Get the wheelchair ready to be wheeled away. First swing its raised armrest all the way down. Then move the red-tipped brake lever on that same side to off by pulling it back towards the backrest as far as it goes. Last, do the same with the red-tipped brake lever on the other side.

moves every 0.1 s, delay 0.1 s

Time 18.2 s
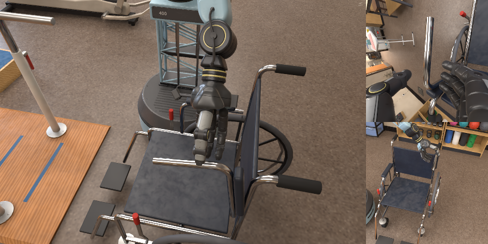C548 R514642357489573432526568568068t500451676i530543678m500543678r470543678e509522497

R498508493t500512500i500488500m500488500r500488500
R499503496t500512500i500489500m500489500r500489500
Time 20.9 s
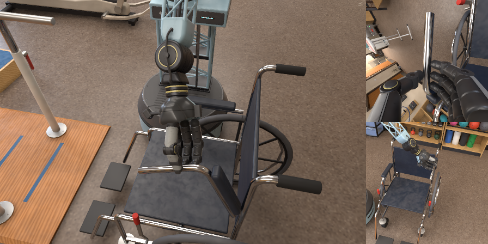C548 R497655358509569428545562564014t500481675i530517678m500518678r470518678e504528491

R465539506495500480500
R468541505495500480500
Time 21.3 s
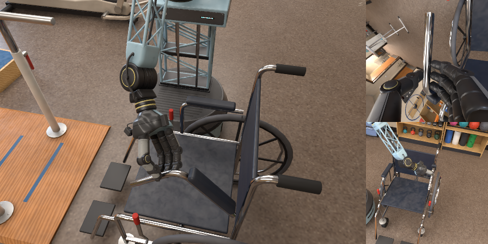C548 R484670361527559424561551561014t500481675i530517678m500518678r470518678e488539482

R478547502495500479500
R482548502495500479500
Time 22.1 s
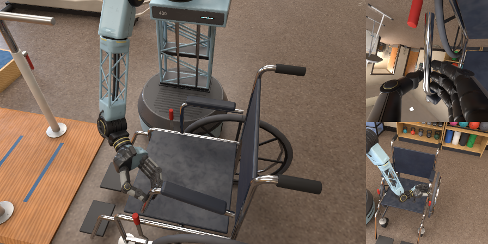C548 R472708363552528419580516558014t500481675i530517678m500518678r470518678e455585468

R502529497497501488500
R502523497498501490500
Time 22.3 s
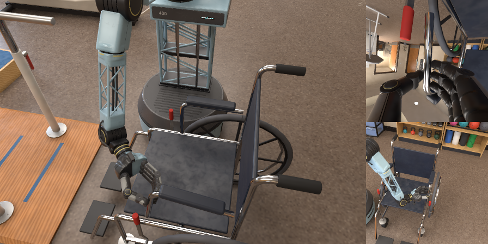C548 R473714363555521419581510558014t500481675i530517678m500518678r470518678e451596467

R502518497498500492500
R502512497498500495500
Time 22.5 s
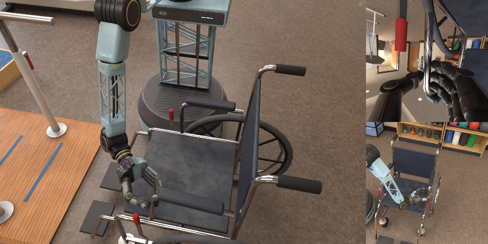C548 R473719363556515419582504557014t500481675i530517678m500518678r470518678e448604467

R502510497499501496500
R501506497
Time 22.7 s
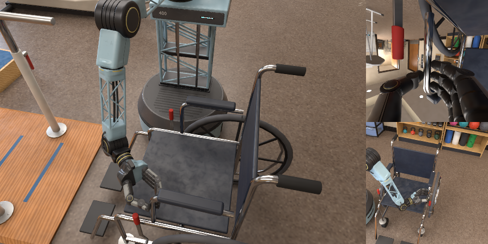C548 R474722363557512419582502557014t500481675i530517678m500518678r470518678e448609467

R501505497500500497500
R501504497
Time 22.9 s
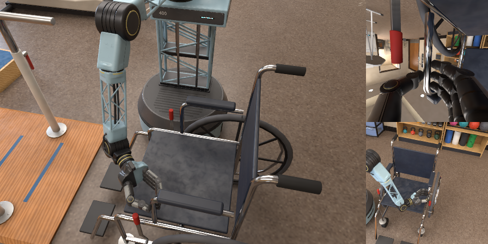C548 R474724363557511418582500557014t500481675i530517678m500518678r470518678e447611467

R501505497499500498500
R501504497499501498500
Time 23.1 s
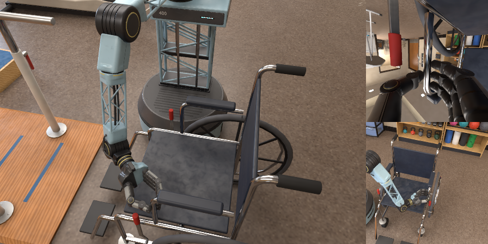C548 R474725363557510419582499557014t500481675i530517678m500518678r470518678e447613467

R502505497499501497500
R502506497499500497500
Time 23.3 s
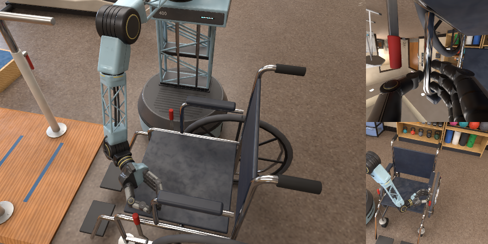C548 R474725363557509418582498557014t500481675i530517678m500518678r470518678e447614467

R502508497500500497500
R502508497
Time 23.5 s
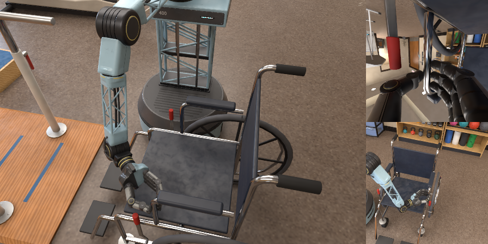C548 R474726363557507418582497557014t500481675i530517677m500518678r470519678e447616468

hold
hold
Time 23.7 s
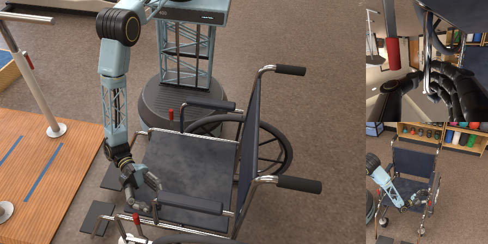C548 R474726363557506418582496557014t500481675i530517677m500518678r470519678e447617468

R501504497501500501500t500511496i500494498m500493498r500493498
R500501498501500502500t500501500i500499500m500499500r500499500
R498499500501501502500t500499500i500501500m500501500r500501500
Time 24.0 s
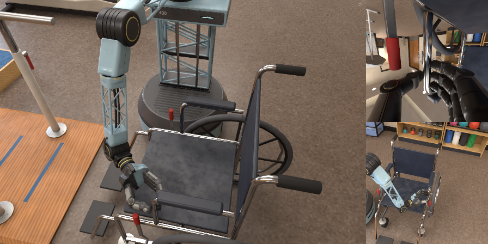C548 R474726363557507418582497557014t500481675i530517677m500518678r470519678e447616468

R496498504
R489495512500500501500t500499500r500501500
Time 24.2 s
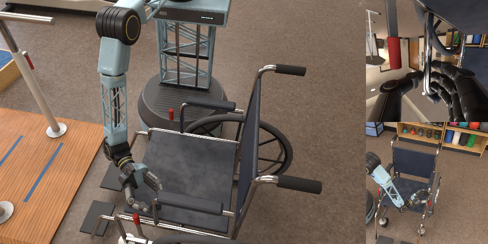C548 R474725363557508418582498557016t500480675i530519678m500520678r470521679e447615468

R482492520500500503500t500499500i500500499m500500499
R479491522499502510500t500495500i500505500m500505500r500505500
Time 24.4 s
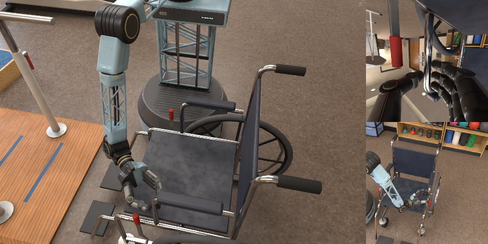C548 R472725365557509418582498557017t500480675i530519677m500520678r470521679e446613468

R479493519497503519500t500493500i500507500m500507500r500506499
R478495514497502524500t500493501i500507501
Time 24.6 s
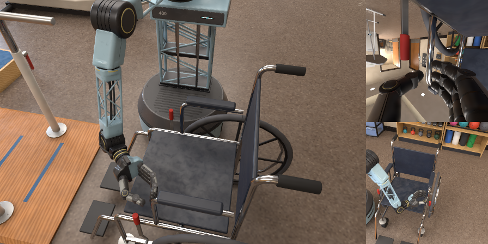C548 R467723370555512417583504556019t500479675i530519677m500521678r470522679e444607469

R479497509497501525500
R481498505497501526500r500501500
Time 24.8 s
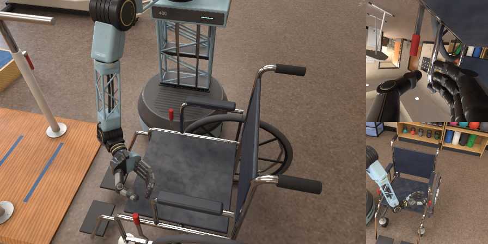C548 R462722373551518416582519554028t500474675i530524677m500525678r470526678e445601469

R482499502497500527500
R482500499498499528500t500499500
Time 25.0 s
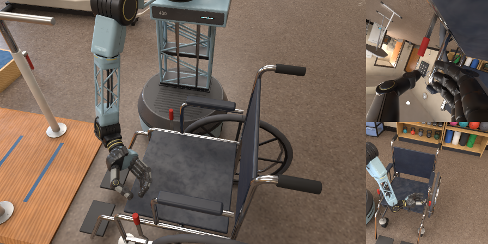C548 R458722374546525415577536553031t500473676i530526678m500526678r470527678e448596468

R483502496498499529500
R483503493499498530500e526486493
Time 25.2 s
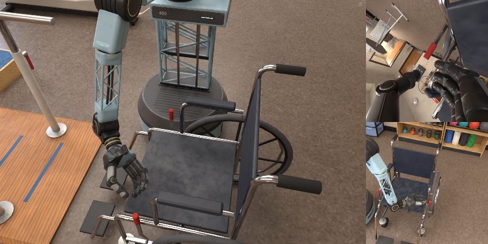C548 R454722374541532415568552552031t500472676i530526678m500526678r470527678e452592467

R483504489500497532500e529487493
R483505484501496533500
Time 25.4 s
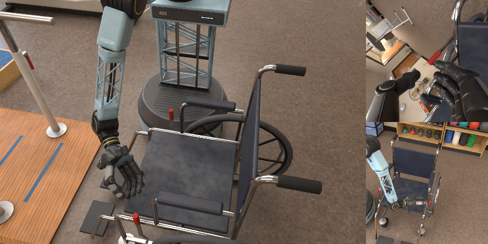C548 R450723373535539415554566553032t500472676i530526678m500526678r470527678e457589466

R486506478503495533500
R488508472504494531500
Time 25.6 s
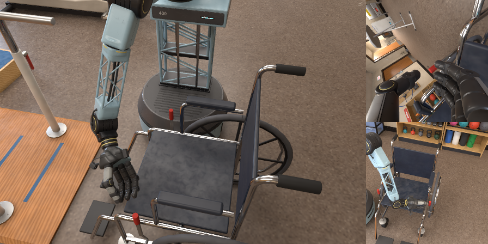C548 R446724370528546416535577554032t500472676i530526678m500526678r470527678e463588464

R490509467504493529500
R494509470503495523500
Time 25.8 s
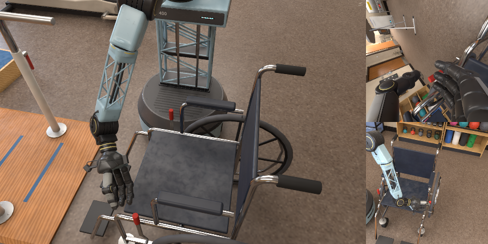C548 R443726364521554418514581557032t500472676i530526678m500526678r470527678e471589462

R498507476502497515500
R499503486501499507500
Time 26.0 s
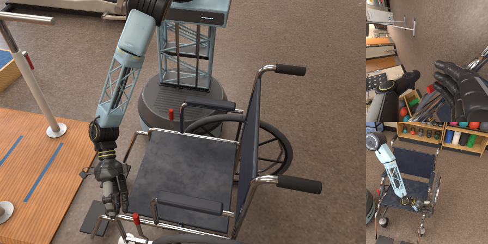C548 R441728358515559421497581559032t500472676i530526678m500527678r470527678e477592460

R500502495
R501500500500501501500
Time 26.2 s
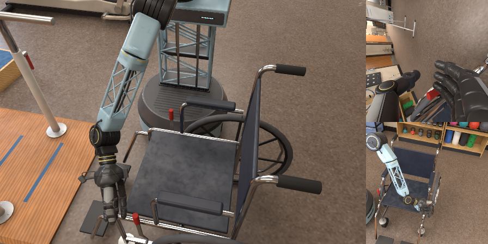C548 R441729354513560421491580560032t500472676i530526678m500527678r470527678e479594460

R501500500
hold
